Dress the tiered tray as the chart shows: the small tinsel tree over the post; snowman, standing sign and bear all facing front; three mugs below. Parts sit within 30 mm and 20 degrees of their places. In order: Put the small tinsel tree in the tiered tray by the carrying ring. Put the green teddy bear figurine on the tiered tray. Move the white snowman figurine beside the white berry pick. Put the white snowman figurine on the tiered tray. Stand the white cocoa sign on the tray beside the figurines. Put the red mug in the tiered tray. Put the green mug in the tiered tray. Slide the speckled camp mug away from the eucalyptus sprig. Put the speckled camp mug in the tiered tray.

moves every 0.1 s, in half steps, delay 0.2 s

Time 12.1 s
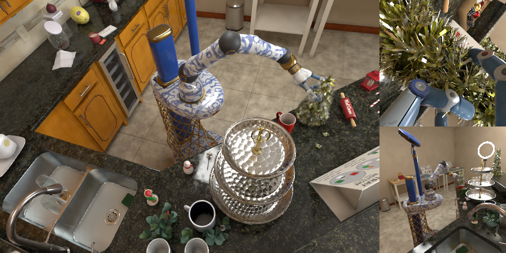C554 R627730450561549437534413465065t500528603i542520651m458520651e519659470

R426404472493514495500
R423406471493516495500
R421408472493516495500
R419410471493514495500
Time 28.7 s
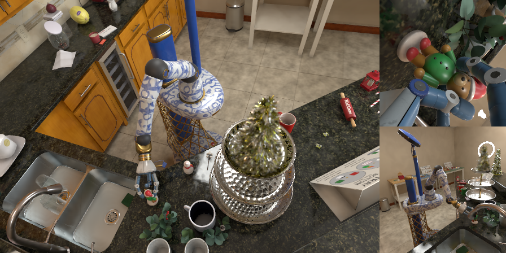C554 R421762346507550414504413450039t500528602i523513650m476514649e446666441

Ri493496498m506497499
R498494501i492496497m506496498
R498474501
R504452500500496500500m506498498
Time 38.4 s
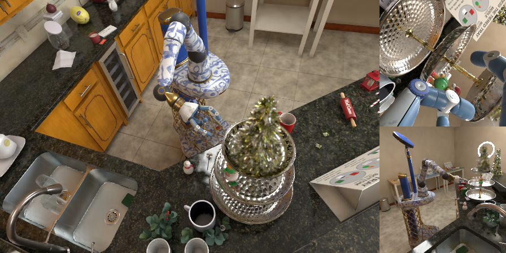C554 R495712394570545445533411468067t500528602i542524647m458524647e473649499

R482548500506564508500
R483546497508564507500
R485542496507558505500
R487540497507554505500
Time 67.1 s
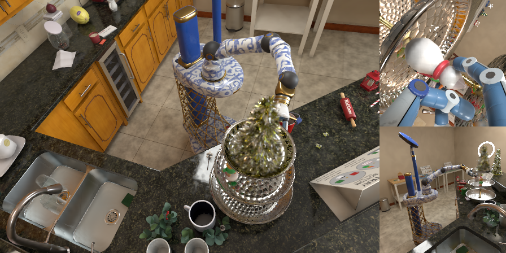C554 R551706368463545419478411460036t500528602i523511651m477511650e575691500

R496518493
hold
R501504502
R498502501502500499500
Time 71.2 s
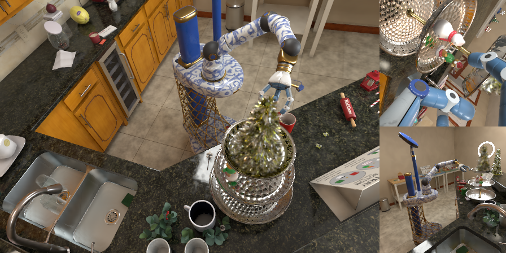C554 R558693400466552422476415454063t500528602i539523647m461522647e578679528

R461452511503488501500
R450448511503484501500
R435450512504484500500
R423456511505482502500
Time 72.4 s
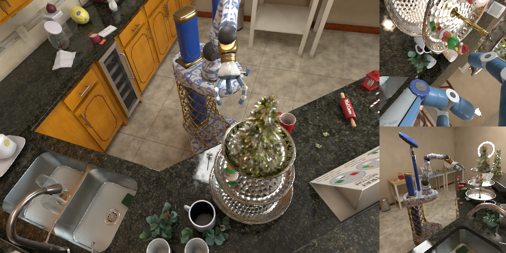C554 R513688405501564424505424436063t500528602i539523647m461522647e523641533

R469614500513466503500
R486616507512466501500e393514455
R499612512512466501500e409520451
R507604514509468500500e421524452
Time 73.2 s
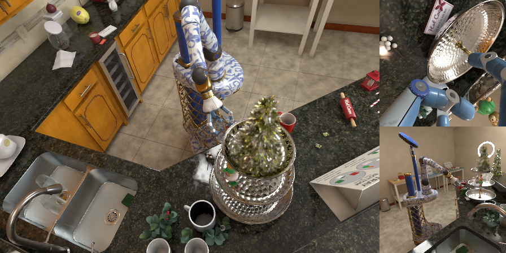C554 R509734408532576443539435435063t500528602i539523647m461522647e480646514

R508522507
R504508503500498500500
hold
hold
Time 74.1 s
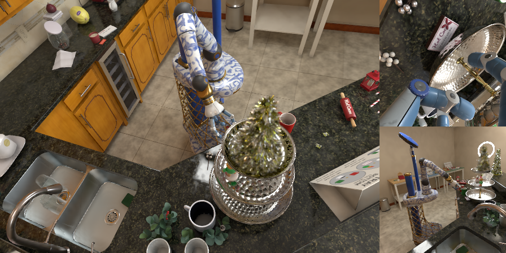C554 R512742410536577447543436437063t500528602i539523647m461522647e474651509

R507578488
R505574488
R505556491
R502536495
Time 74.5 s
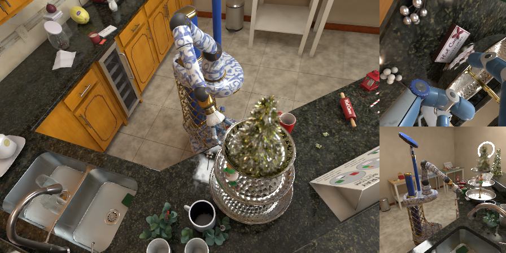C554 R513758407537577448543436437063t500528602i539523647m461522647e469659497

R501516497
R500504500
hold
hold
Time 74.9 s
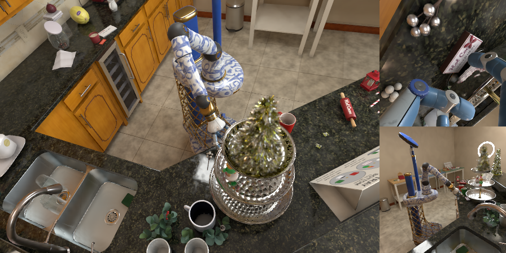C554 R513765406537577447543436437063t500528602i539523647m461522647e467662494

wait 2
Ri509505500m492505500
hold
Ri509505500m491505500
Ri507504500m491505500
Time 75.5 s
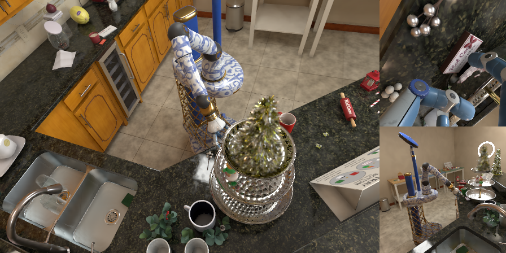C554 R513765406537577447543436437071t500528602i544526647m456525647e468662494

Ri506503500m492505499
Rm493504500
Ri504502500m495503499
Rm496502500
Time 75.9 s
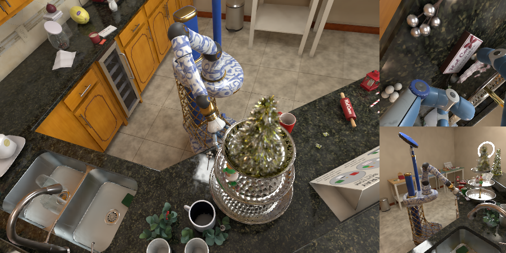C554 R513765406537577447543436437083t500528602i551530647m447531646e468662494

Ri503502500m497502500
Rt500500498
Ri502501500m498501500
Rm497501500
Rt500499498i504503499
Rt500499500i502501501
Rt500498500m498501500
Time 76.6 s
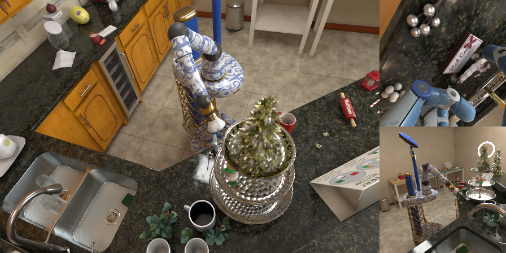C554 R513765406537577447543436437092t500528599i557533647m441534646e468662494

Rt500499500i501500501m498502500
Rt500499499i502501500
Rt500500498i503502500m498501500
Rt500500498m498501500
Rt500500497i502502500m498501500
Rt500500498i502501500m498501500
Rt500500499i503501500m498501500
Rt500500501i503501500
Ri503501500
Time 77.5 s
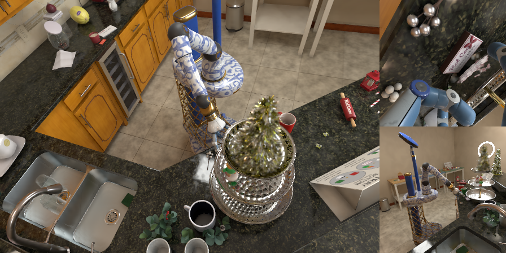C554 R513765406537577447543436437100t500526596i563536648m435537646e468662494

Rt500501502i502502500
R502502499i502502500
R511512495500502500500t500499498i503502499
R520524490t500499499i503502499
R525534483i503502499
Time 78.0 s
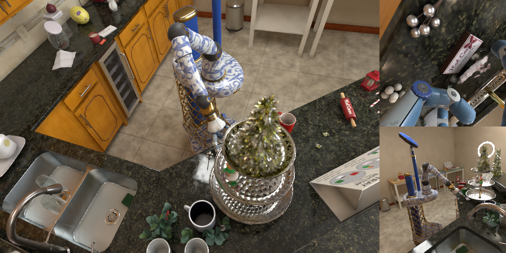C554 R514766405537577447543436436103t500527598i566538647m435537646e468662493

R529542477500502500500t500499499i502501500
R527544473i502501500
R523542473t500500499
R516534479
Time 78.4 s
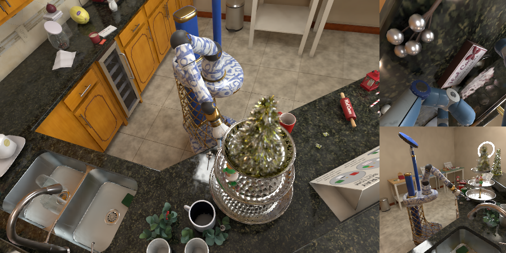C554 R520775400536577447542436436104t500525596i569540647m435537646e471668484

R512524483
R506512490
Rt500501501
hold
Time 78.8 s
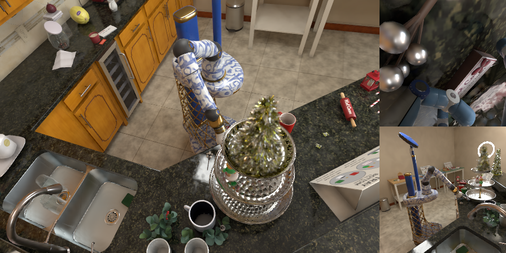C554 R523780397536577447542436436105t500526596i570541647m435537646e473673478

Rt500501502
hold
Rt500499499
Rt500499500i498499500m508495502
Ri491495503m509495502
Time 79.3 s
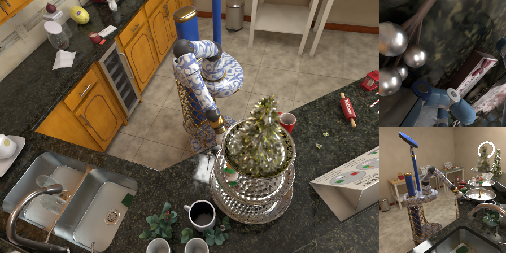C554 R523780397536577447542436436106t500527597i570541647m435537646e473673478

Rt500499499m509495502
Ri491495503m509495502
Ri491495502m509495501
Ri491495502m509495501
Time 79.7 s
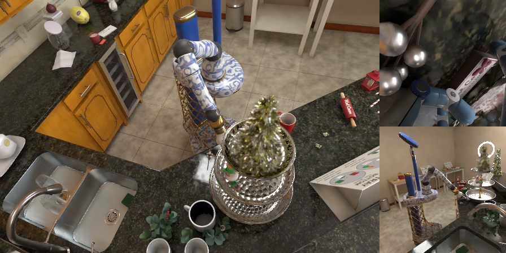C554 R523780397536577447542436436092t500525596i562536649m444532649e473673478

Ri491495502m509495501
Rt500501501i491495502m509496501
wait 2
R486502512t500501501
R472502520501500502500t500501502
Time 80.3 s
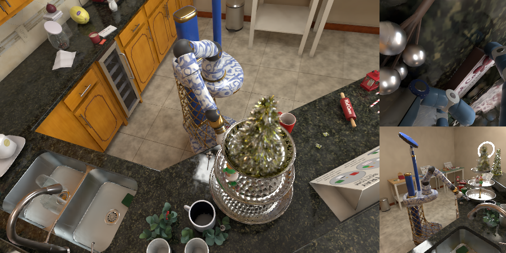C554 R523780397536577447542436436087t500526597i559533650m447529649e473673478

R469498519508500507500
R477496516517500512500
R486494512524500517500
R488486512530500521500
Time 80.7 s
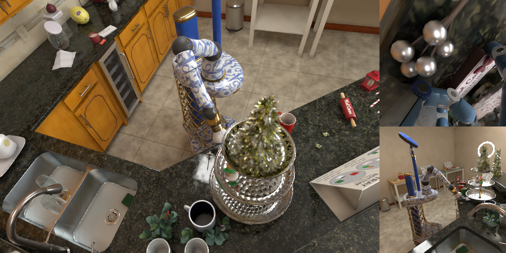C554 R517780401533581451545441433088t500527599i559533650m448529649e475669481

R494470525524500517500
R500456540514502511500
R500442554508506503500
R499436556504514496500
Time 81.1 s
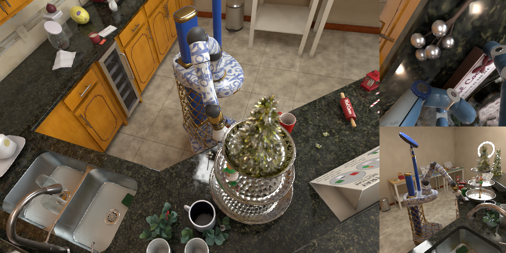C554 R516774407524591465550458424087t500527598i559531650m447528649e491659484

R495442540503528487500
R491450522503542479500
R487454511506550472500
R487452506507552470500
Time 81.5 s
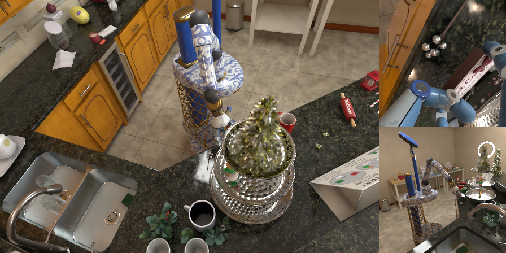C554 R515762416524589462529456415087t500527598i559531650m447528649e493650498

R490452503507554470500
R490452498507554470500
R492452497506552468500
R495452494506552466500
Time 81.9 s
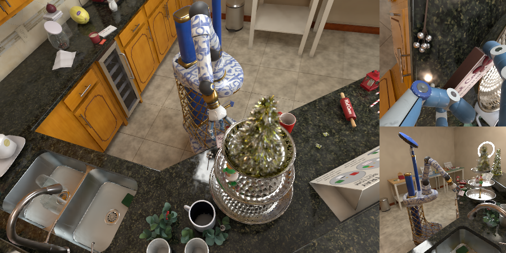C554 R512751416528585456483459410086t500527599i559531650m447527649e494646506

R497452490507550465500
R500452487507550465500
R500452487508550462500
R502450486508548462500
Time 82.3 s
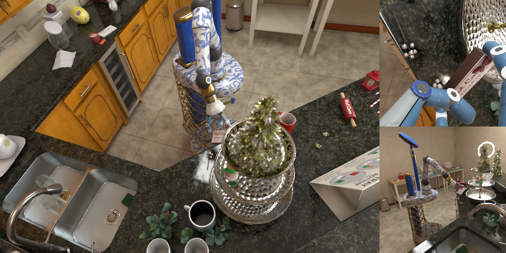C554 R512740414531580448440474424086t500527598i559531650m447527649e497643513

R503450483508546462500
R502452481509546460500
R502452481509546460500
R502452481509546460500
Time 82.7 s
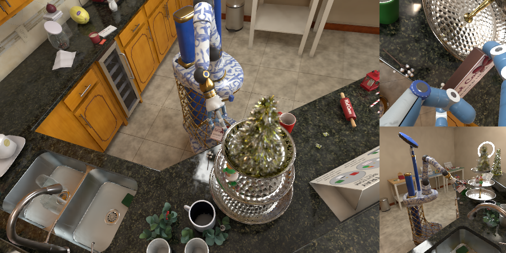C554 R512730410534574442413500451086t500527598i559531650m447527649e499642516

R503452483510546457500
R503452483510544457500
R501450484510542457500
R499452485509542455500
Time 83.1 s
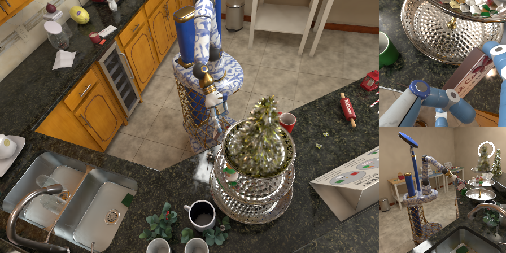C554 R513719406535568435407533484086t500527599i559531650m447527649e501641519

R499452485511540454500
R501452484511538454500
R501452484510538453500
R500452487510538453500
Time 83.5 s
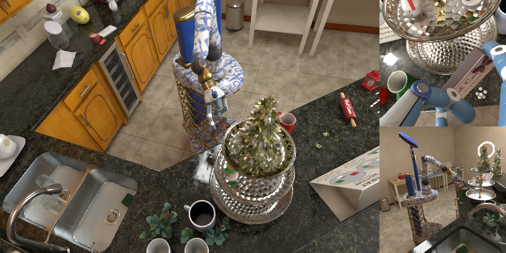C554 R512708403536561429424563515087t500527599i559531650m447527649e502640522

R499454485510536453500
R501456484511532454500
R502462486509526460500
R501470488506522468500
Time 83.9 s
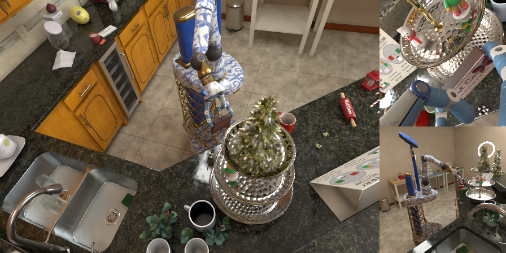C554 R513697399537552423462584539087t500527598i559531650m447528649e503640523

R501480493505516478500
R500486496502510486500
hold
hold
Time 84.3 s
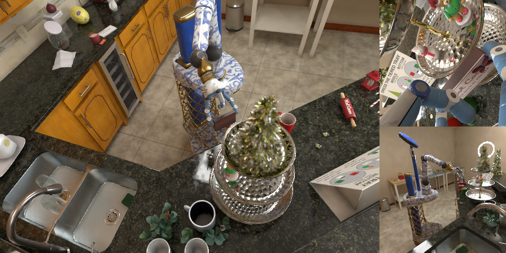C554 R513693397537549421479587544086t500527599i559531650m447528649e503640524

hold
hold
R509496482496500497500
R519494462496498496500
R525498443496498496500
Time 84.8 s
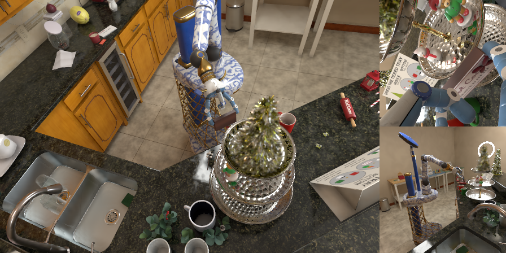C554 R513692397537548420480588544087t500527599i559531650m447528649e503640523

R528502435493498495500
R529508437
R527516442
R522530454
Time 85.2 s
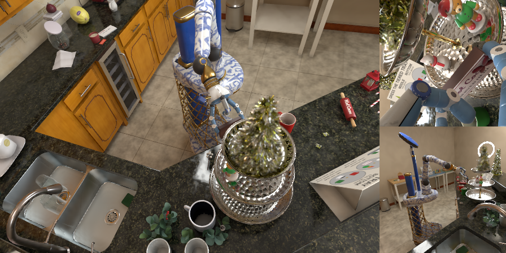C554 R519693383540544420482590540087t500527598i559531650m447528649e500643511

R516540465
R514544473500500500500e484518463
R513542476504500503500
R512530474510500506500
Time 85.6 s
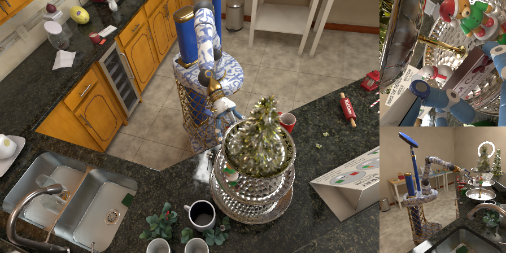C554 R523700375540544420482590540087t500527598i559531650m447528649e497647501

R512518479515500508500
R507514488512502505500
R502514495506502504500
R499510498
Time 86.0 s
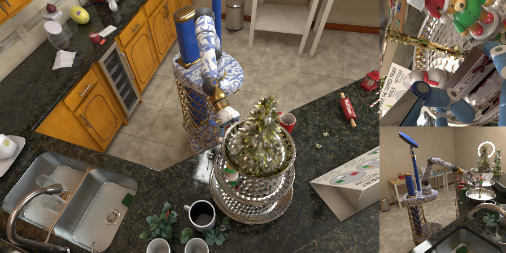C554 R525706370538552423478586547086t500527599i559531650m447528649e500650495

hold
hold
hold
Rt500499499i500500501m499501501
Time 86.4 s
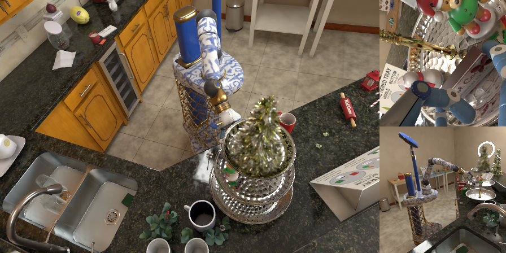C554 R525708369537553424478584549086t500527598i559530651m447526650e501651495

Ri498499502m497501501
Ri497498502
Ri497499502m497502500
Rt500501501i500501501m496503500
Ri503504499m496504499
Rt500499499i507506498m496503500
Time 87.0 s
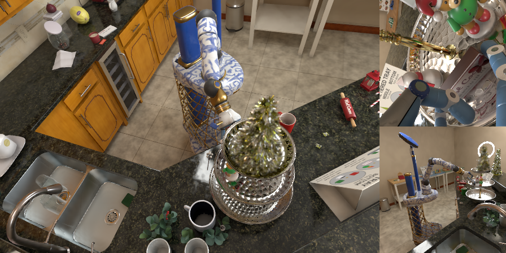C554 R525708369537553424478584549088t500526598i559529652m443529650e501651494

Rt500499500i508506497m495504499
R500500500t500499500i508506497m495505499
Rt500499498i505505497m494507497
Rt500500498i504505497m494506497
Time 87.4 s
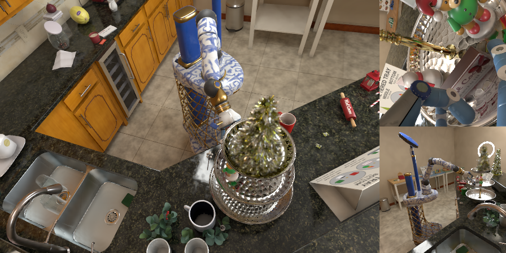C554 R525708369537553424478585549099t500526598i566536650m437533649e501651494

Ri504504498m494505498
R499498503i505504497
R494486514m497502499
R486474527m497502499
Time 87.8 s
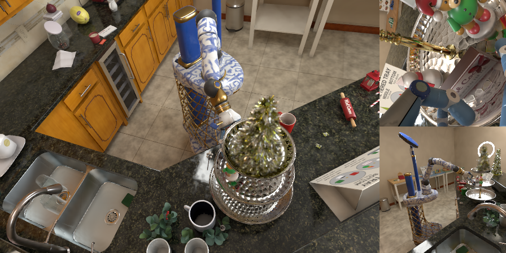C554 R525708369537553424478585549110t500526596i571541647m430540647e501650495

R478462542t500500501m497502499
R474456551
R468454562501498502500t500501502
R469460569500494504500
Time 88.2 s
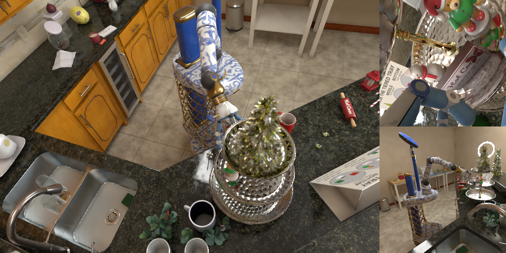C554 R521700378537553424478585548114t500526597i573542646m427542646e501646504

R487482560492482515500t500499499
R508506543486468527500t500499500
R519524531482460536500t500499500
R525532528478456537500t500499499
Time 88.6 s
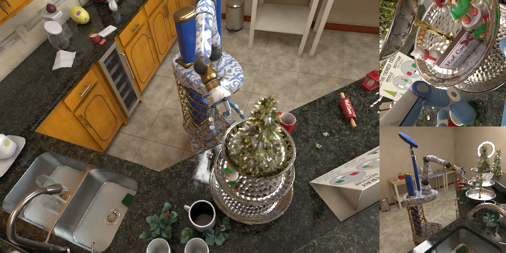C554 R519696391540553426462584540114t500526597i573542646m427542646e502642515

R527534527477456536500t500500498
R528534526476456537500
R530534525476454537500
R528534526475454535500
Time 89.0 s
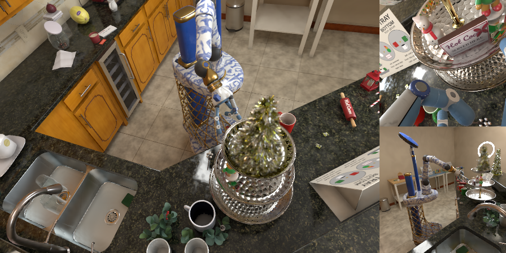C554 R526705397550554432428570503114t500526596i573542646m427542646e501642516

R526534525472456534500t500500501
R528534526472456534500
R530534525471456532500t500501502
R528534524469454531500
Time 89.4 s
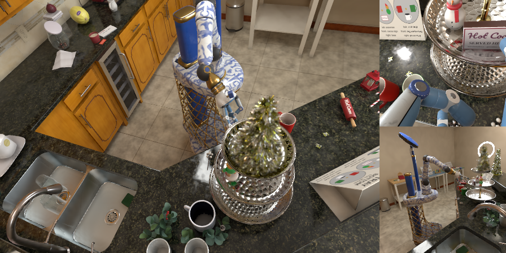C554 R531711402556555438418549470114t500526596i573542646m427542646e501642515

R528534524469454531500
R528534526469456531500t500499499
R528534526468456529500t500499500
R528534526467454528500t500499499
